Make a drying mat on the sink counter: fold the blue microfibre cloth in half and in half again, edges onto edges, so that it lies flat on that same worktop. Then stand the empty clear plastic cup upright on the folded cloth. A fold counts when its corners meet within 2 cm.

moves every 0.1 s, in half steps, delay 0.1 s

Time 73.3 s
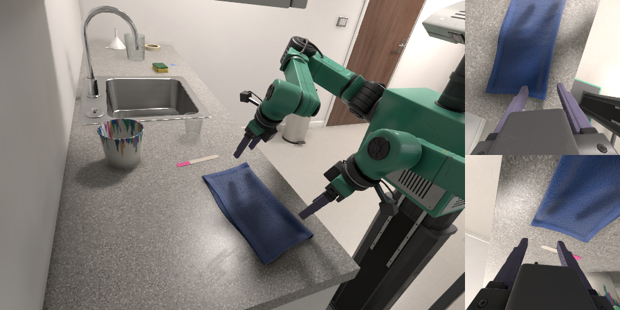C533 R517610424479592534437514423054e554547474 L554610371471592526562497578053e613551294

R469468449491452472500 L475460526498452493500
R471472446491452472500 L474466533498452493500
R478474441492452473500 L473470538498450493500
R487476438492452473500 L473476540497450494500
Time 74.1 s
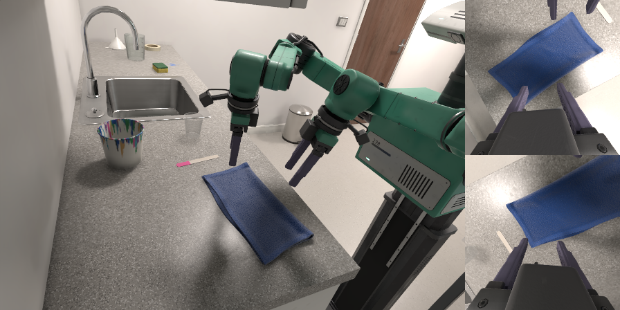C533 R509600398504599514508513401054e547543454 L542599387471596501493497600053e593537320

R521490440492454473500e488510440 L477494545497452494500
R521492448492456473500e491508439 L480494539497454494500
R520496458494462478500 L484496532498460496500
R516498471494472486500 L492498520500472497500
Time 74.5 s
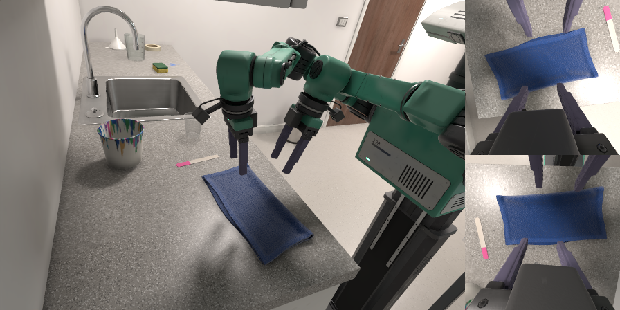C533 R513599387518598512540503408054e545545441 L537598395477597490460500592053e587536336

R512498484495484490500 L498500511501484499500
L502498504
L501498499501498501500
hold
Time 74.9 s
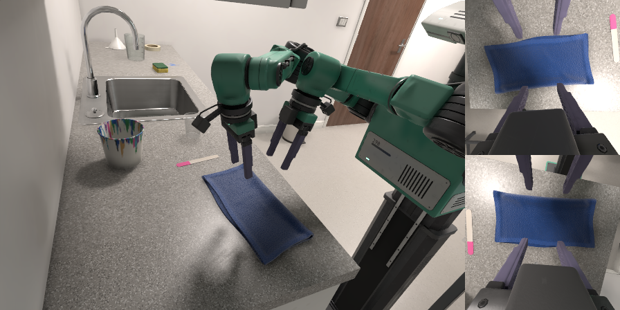C533 R514599385522597511547500412054e544546439 L536598397479597489453500588053e586536339

hold
hold
R503516497 L501516499
R503538497 L503538497
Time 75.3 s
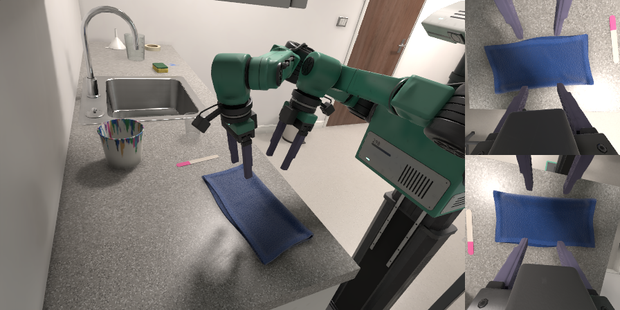C533 R514600385522597511547500412054e544546439 L536600397479597489453500588053e586536339

R506562497501498501500 L503562497
R506578497e493528502 L501578496500498500500
R506584497500498500500e493530499 L503584497
R504580496e493532493 L503580497499498501500
